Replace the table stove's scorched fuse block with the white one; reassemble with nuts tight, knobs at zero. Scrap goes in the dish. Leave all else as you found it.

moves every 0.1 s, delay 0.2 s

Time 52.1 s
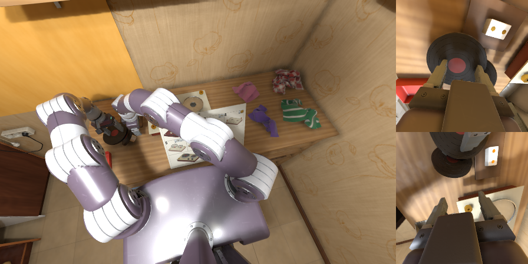C562 R420679354489598514477484596076e477586314 L384694353516599497596485524068e405591312

L502505499
L501507498
L499506498
L496506497
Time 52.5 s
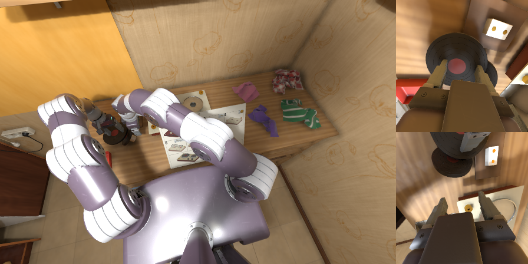C562 R420679354489598514477484596076e476587314 L384695353515599498596486524068e404592313

R500500500 L492506496
L489506496
L490506495
L491506494500500501500
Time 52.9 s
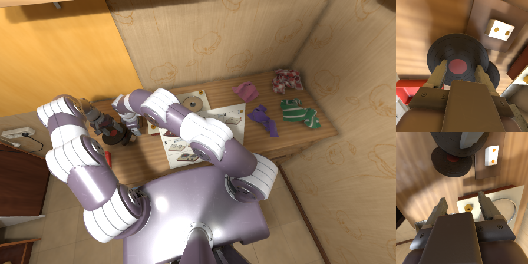C562 R420679354489598514477484596076e476587314 L381695353516599498596485524068e403594312

L491506494500500503500
L491506494500500505500
L491506494500500506500
L492506494500500506500
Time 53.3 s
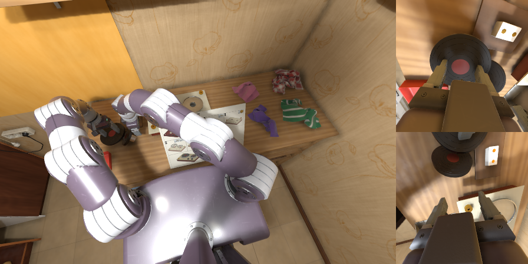C562 R420679354489598514477484596076e476587314 L377696352512599499597489524068e401593311

L493506494500499506500
L492506494500499506500
L492506495500500505500
L492506494500500504500
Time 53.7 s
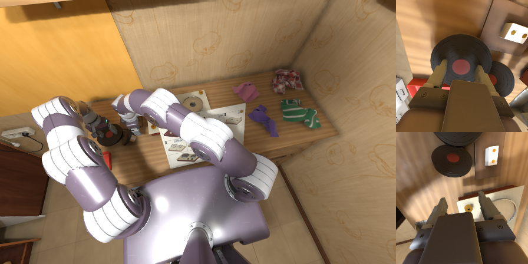C562 R420679354489598514477484596076e476587314 L373696350503600500597497524068e402591310

L491505495
L491505495
L490505495
L494505496
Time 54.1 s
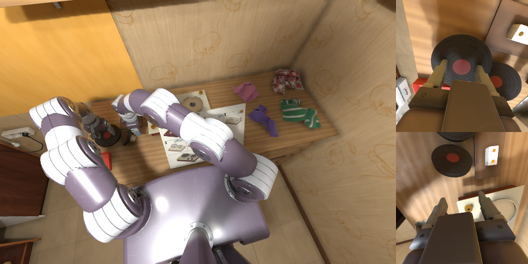C562 R420679354489598514477484596076e476587314 L370696349500600500597500524068e401591310

L497505497
L497505497
hold
hold
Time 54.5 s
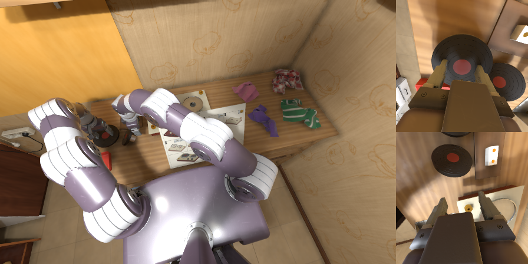C562 R420679354489598514477484596076e475587314 L368696349501600500597499524069e400592309

hold
L497506497
L497507497
L496508497
L494509497
L492509496
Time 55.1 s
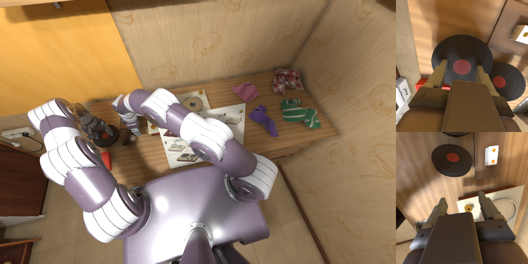C562 R419679354489598514477484596076e475587314 L368696349501600501597499524069e399592309

L491509495
L490509494
L490509495
L488509495
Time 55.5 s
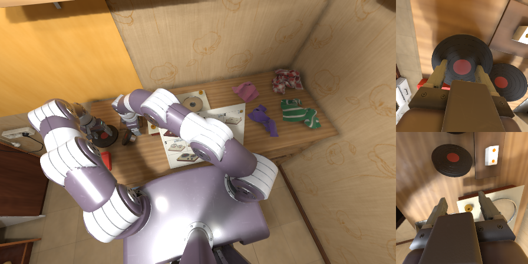C562 R420679354489598514477484596076e475587314 L366696348501600500597499524068e398593309

L490509495
L490509495
L492509495
L496509496
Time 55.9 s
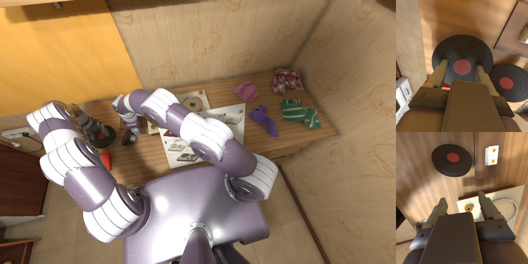C562 R419679354489598514477484596076e475587314 L362696348500600500597500524068e396595308

hold
L498509497
L499509498
L500509498
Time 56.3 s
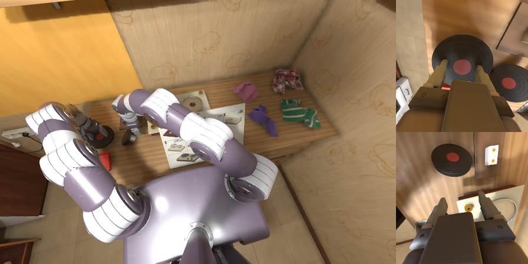C562 R419679354489598514477484596076e475587314 L361696347501600500597499524068e396595308

L501509498
hold
hold
hold
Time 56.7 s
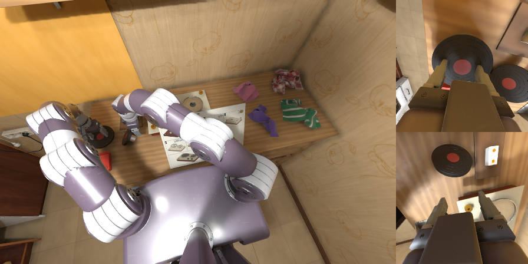C562 R420679354489598514477484596076e476587314 L361696348500600500597500524068e397595308

R506499504499504501468 L500508497
R513499510499510501500 L500505497
R524499520499519502500 L501499497
R533499527499526503500 L501491498
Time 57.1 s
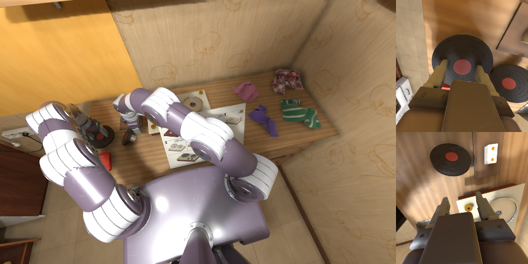C562 R422679356489598514483485597044e477586316 L362696347500600500597499524068e397595308

R540498532499531504500 L503481498500501501500
R544498534498534504500 L508472498500502501500
R545497535498534505500 L519473497500504500500
R545498535499534505500 L530478497500506500500
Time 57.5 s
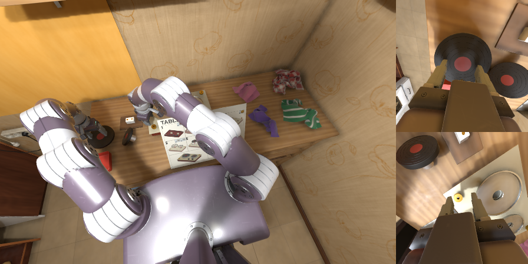C562 R438679369490598516526487596044e486581322 L364690346500600500597500523068e400588306

R544499535499534505500 L540484497500508500500
R544499535499535505500 L547488496499510500460
R544499535499534505500 L550491497499510499460
R544500535499534505500 L550494498500510499460
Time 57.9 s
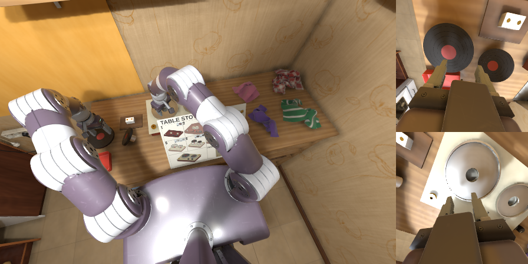C562 R456678384490598518570494572044e496580330 L378683345499600500599501512062e408576306

R543501535499534506500 L548501501500510499468
R543501535500534506500 L544507504499510499500
R543502535500534506500 L534512505499508499500
R544502536500534506500 L523514504500505500500
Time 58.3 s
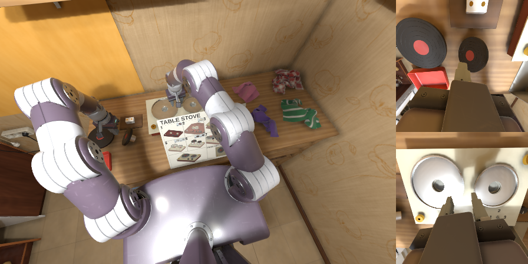C562 R474679399492597521595502530044e505582338 L397683346499600500600501498000e418571308

R543501536500534506500 L512511502
R543501535500533507500 L504506500
R542502534500532507500 L501503499
R540502532500531507500
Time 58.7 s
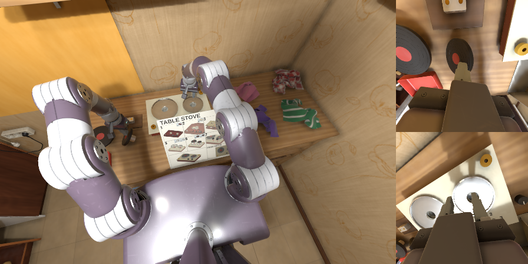C562 R492680414493597523597512481044e515587344 L403688346499600500600501493000e420574310

R532504526500525505500
R522505518501517504500
R512505509501509502500 L500499499
R504503503
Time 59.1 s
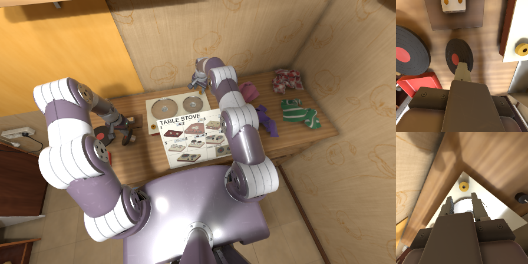C562 R505682425494597525583519447044e523596349 L403688346499600500600501493000e420574310

R501501500501501500500
hold
hold
hold
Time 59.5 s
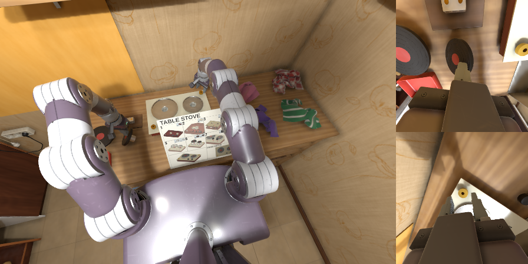C562 R507683427494596526580520444044e523598350 L403688347499600500600501493000e420574310

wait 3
R500499498 L500499499
hold
R500499498
L500500499
hold
hold
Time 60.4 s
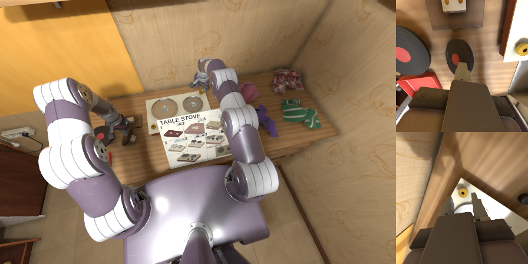C562 R507683426494596526581520444044e523598350 L403688347499600500600501493000e420574310

hold
L501501499
L503502499
L506503499
L508502499
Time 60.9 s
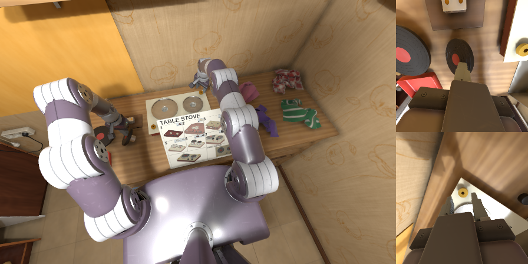C562 R507683426494596526581520444044e523598350 L403689347499600500600501493000e420574310

L510502498
L511503497
L511503498
L511504498
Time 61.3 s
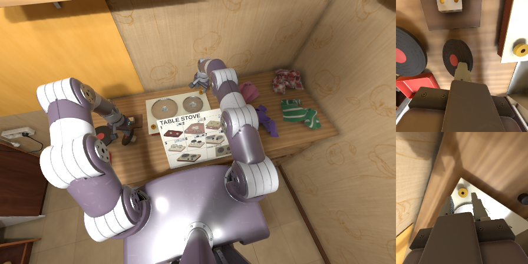C562 R506683426494596526581520444044e523598350 L406690347499600500600501493000e422574311

L510504498
L510504498
L510503499
L511503499
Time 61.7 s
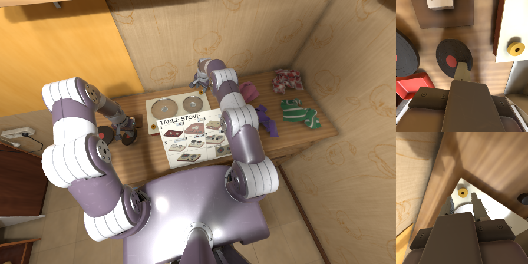C562 R506683426494596526581520444044e523598350 L410691346499600500600501493000e424575312

L510504499
L509505498
L507505499
L505503499
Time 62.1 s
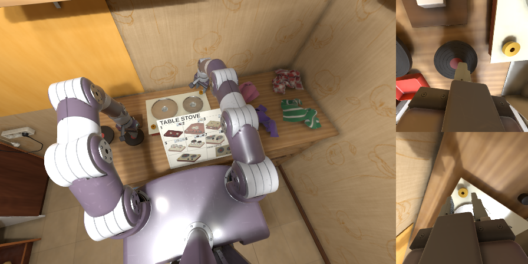C562 R506683426494596526581520444044e523598350 L414693346499600500600501493000e426576313

L504501499
L502500499
hold
hold
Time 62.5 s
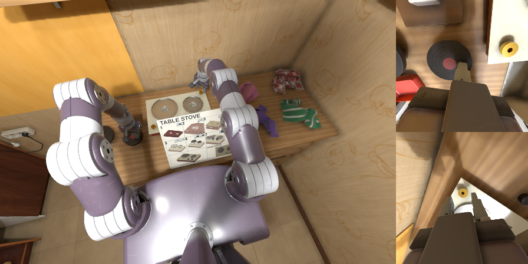C562 R506683426494596526581520444044e523598350 L416695346499600500600501493000e427577314

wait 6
L501495499
L501488499
L501480499500502499500
L502475501500506499500
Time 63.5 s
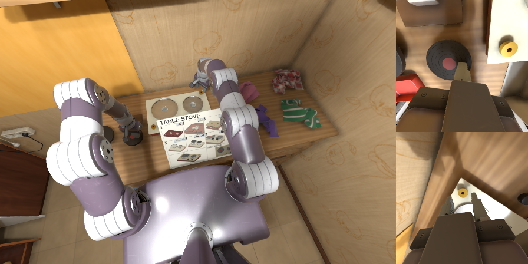C562 R507683426494596526581520444044e523598350 L416694346499600500600501493000e428575313

L506477503500515500500
L511482506500525500500
L516489509500536500500
L519495512500543500540
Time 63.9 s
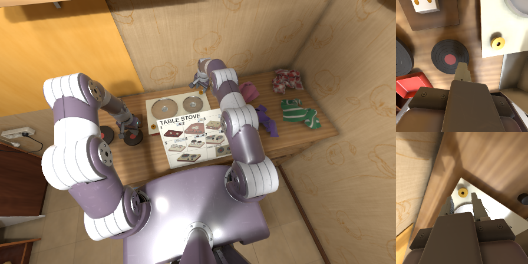C562 R507683426494596526581520444044e523598350 L418685347500600500598500479000e430569310

L519498513500545500540
L519498513500546500531
L520498512500546500500
L520498512500546500500
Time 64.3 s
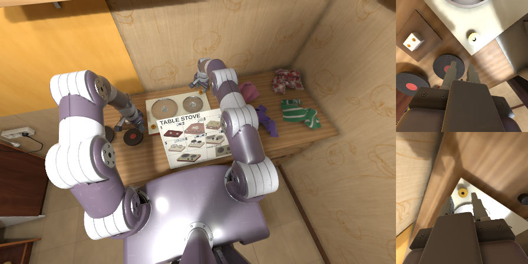C562 R506683426494596526581520444044e523598350 L425683352500600500567500426044e435569312

L519499511501544500500
L517500511501541500500
L513502508501533500500
L510504505500523500500
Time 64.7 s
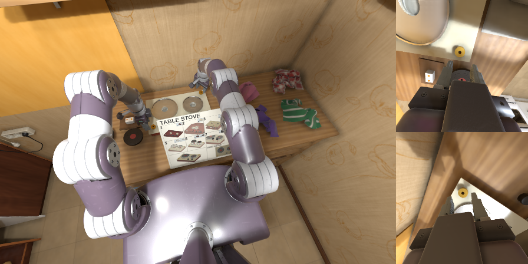C562 R506683426494596526581520444044e523598350 L433683357500600500508500400044e439571315

L505504502500512500500
L502503500
hold
L500500499
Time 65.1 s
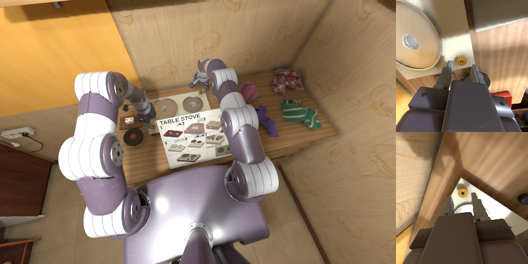C562 R506683426494596526581520444044e523598350 L437684360500600499479500402044e441573316

hold
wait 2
R499511502 L499505499
R499521505 L499512499
R499523504 L499518499
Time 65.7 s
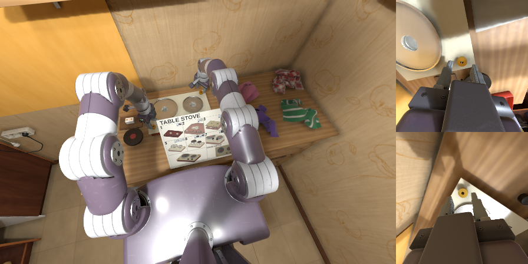C562 R506683426494596526581520444044e523600350 L437685360500600500479500402044e441574317

R500516501500500500472 L499520499
R500508499 L499515498
L500509498
hold
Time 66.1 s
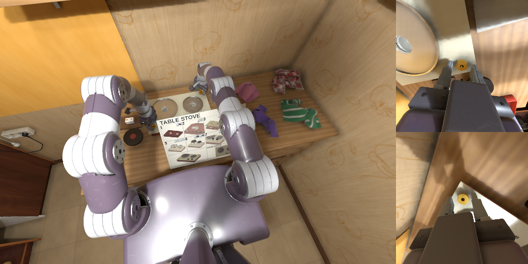C562 R506691428494597525581520444027e523609351 L436693359500600499479499402044e440579319

hold
hold
L500500499501500500472
hold
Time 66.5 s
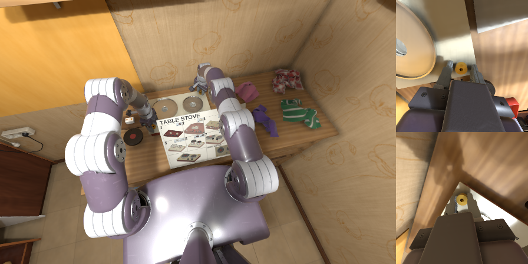C562 R506691428494597525581520444027e523609351 L436694360500600500479500402044e440580320

hold
hold
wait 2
R499501499502477494500 L499499498499476500500
R499501499503455488500 L499499498499453499500
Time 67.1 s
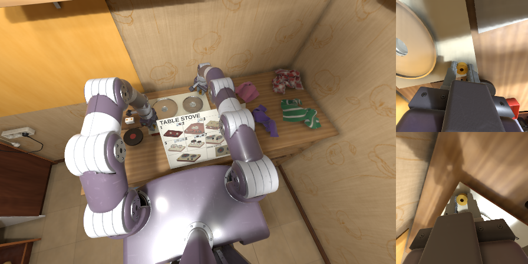C562 R506691428494597525581520444027e523609351 L436694360500600501479501402027e440580320

R499501498504445486500 L499499498500443499500
R499501498504444486500 L499499499500442499500
R499501498503444485500 L499499499500442499500
R500500498503444484500 L499499499500442499500
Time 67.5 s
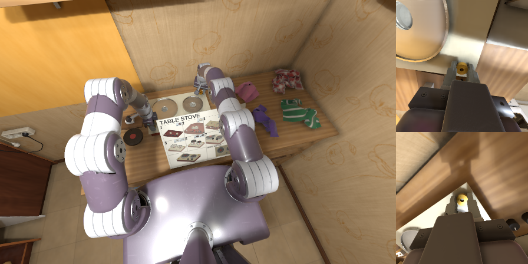C562 R506691428494596526600506502026e523608351 L436694360500600500541500409027e440580319

R500500498504443484500 L499499499499442499500
R500499499505447485500 L499499499500442499500
R500500499503467490500 L499499499500442499500
R500500499502487495500 L499499499500442499500
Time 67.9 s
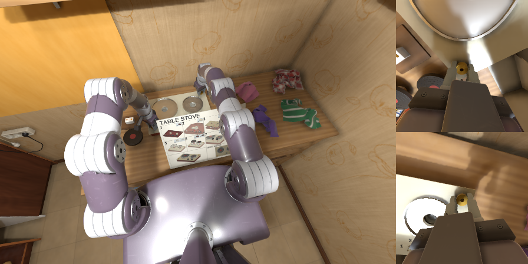C562 R506692428493597525567486573027e523609351 L436694360500600500595500470027e440580319

L499499499500441499500
L499499499500441499500
L499499499500442499500
L499499499500442499500
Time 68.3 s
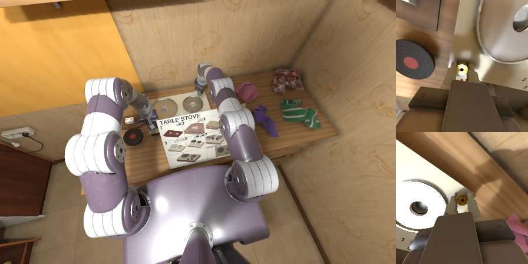C562 R506692428493597525550481585027e523609351 L436694360500600500586500551027e440580319

L499499499501442499500
L499499499501441499500
L499499499501441499500
L499499499501442499500
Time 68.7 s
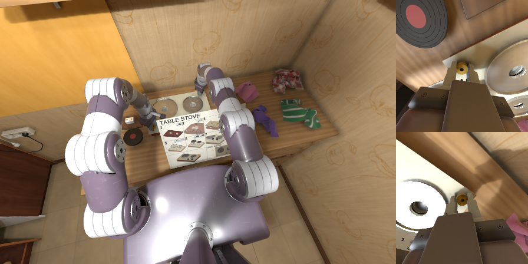C562 R506692428494597525549481585027e523609351 L436694360500600500521500598027e441580319

L499499498501442499500
L499499498501441499500
L499499498500442500500
L499499498500446500500
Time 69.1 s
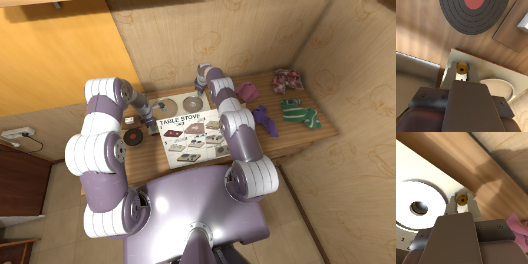C562 R506692428494597525549481585027e523609351 L436694360501600500441500581027e440580319

L499499498500465500500
hold
L499499498500497500500
hold
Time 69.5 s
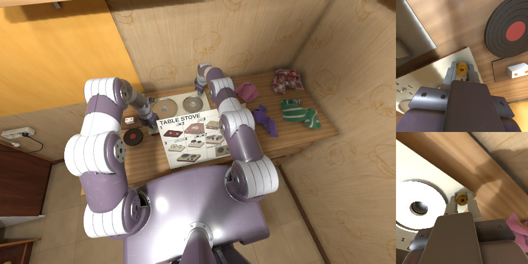C562 R506692428494597525549481585027e523609351 L436694360500600501405500531027e440580319

R500499498500500500500 L500499499500500500500
hold
hold
hold
hold
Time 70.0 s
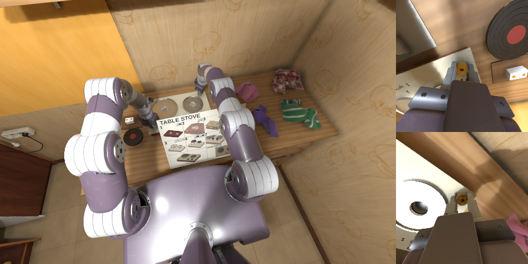C562 R506692428494597525549481585027e523609351 L436694360500600501405500531027e441580319

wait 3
R500499498500500500510 L500499499500500500510
R500499498501501500509 L500499499500501500509
R500500499501506501500 L499499498500505500500
R500499499499524506500 L499499498500524500500
R500499499497543511500 L500500499500545500500
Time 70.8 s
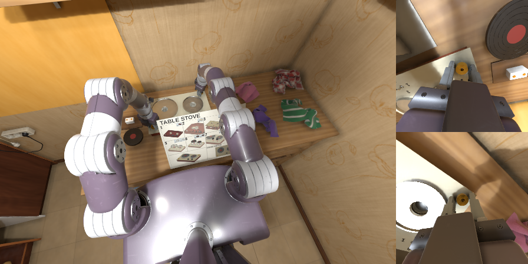C562 R506692428494596526552481583036e523608351 L436694360500600500406500534036e441580319

R500498499497554514500 L500499499500556501500
R501499498497555514500 L500499499500557501500
R501499498497555514500 L500499499500557500500
R500499498496555515500 L500499499500557500500
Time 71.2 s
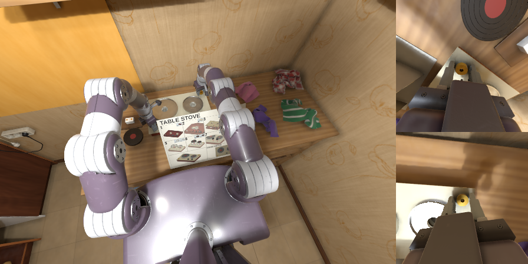C562 R506692428494596526595498530036e523608351 L436694360500600500452500588036e441580319

R500499499497555515500 L500499499500558501500
R500499499497551513500 L500499499500558501500
R500499498498533509500 L500499499500558500500
R500499498499509503480 L500500499500557500500
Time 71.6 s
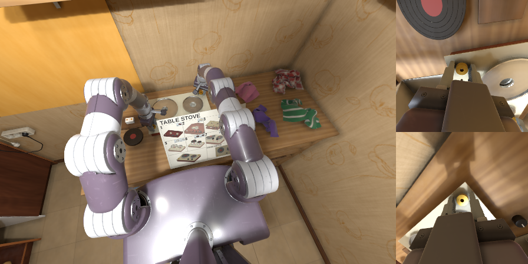C562 R506692428494596526587517454036e523609351 L436694360500600500533500594036e441580319

R500498498501480495500 L500500499500557501500
R500498499503457488500 L500499499500557501500
R500499499504446486500 L500499499500557500500
R500499498504444486500 L500499498500557500500
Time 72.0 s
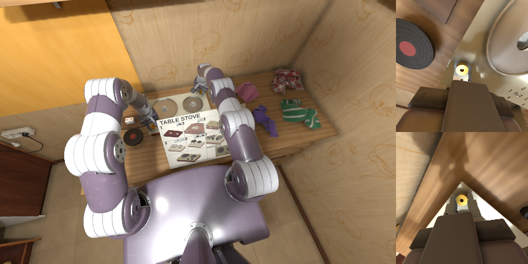C562 R506692428494597526595513472027e523609351 L436694360500600500592500539036e440580319

R500500498504444486500 L500499499500557501500
R500499498504444485500 L500499499500557501500
R500499498504444484500 L500499499500558500500
R500499498504449484510 L500499499500557500500
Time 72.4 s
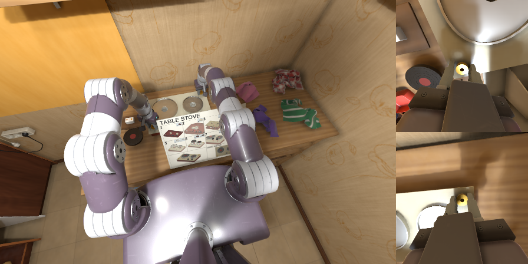C562 R506692428492596526586494551027e523608351 L436694360500600500591500458036e440580319

R500499498503468490500 L499499499501557500500
R500498499502492497500 L500499499501558501500
R501498499500521505500 L500499499501558501500
R501499499498543511500 L500499499500557501500
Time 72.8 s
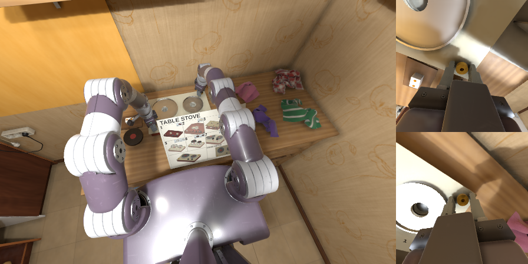C562 R506692428493596526552481583037e523609351 L436694360501600500530500405036e441580319

R501499499497553513500 L500499499500557501500
R500498499496555514500 L500499499500557500500
R500498498496555515500 L500499499500557500500
R500499498497555515500 L500499499501553500500
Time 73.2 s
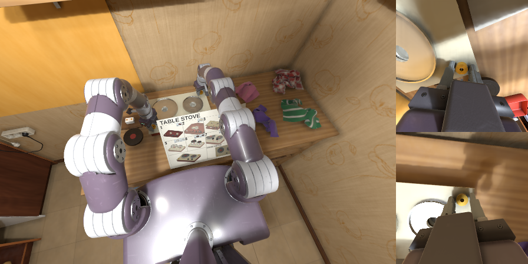C562 R506692428494596526595498530037e523609351 L436694360500600500449500414036e440580319

R500499498497555514500 L500500499501534500500
R500499499497552513500 L500499499500509500480
R500499499498533509500 L500499499500479500500
R500499498499509503479 L500499498500456500500
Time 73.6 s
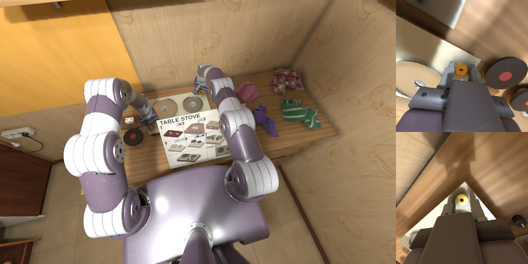C562 R506692428494596526587517454037e523609351 L436694360501600500415501448027e440580319

R500498498501480495500 L500499498500444500500
R500498498503457489500 L500499499500442500500
R500499498504446486500 L500499499500442499500
R500499498504444485500 L500499499500442499500
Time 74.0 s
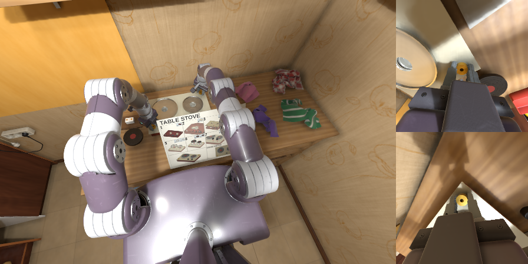C562 R506692428494596526595514472027e523609351 L436694360500600500470500405027e440580319

R500500499504444485500 L500499499500443499500
R500500499504443485500 L500499499500442499500
R500499498504444484500 L500499499500442499500
R500499498504448485510 L500499499500442499500
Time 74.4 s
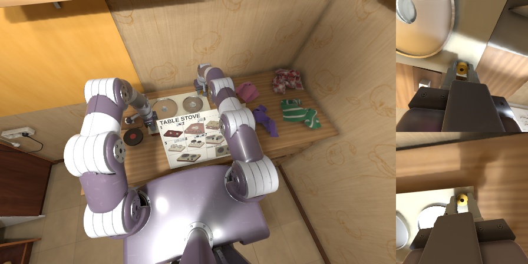C562 R506692428493596526586493550027e523609351 L436694360500600500551500414027e440580319

R500499498503468490500 L500499499500442499500
R500499499502493497500 L500499499500443499500
R501498499499521505500 L500499499500442499500
R501498499497543510500 L500499499500442499500
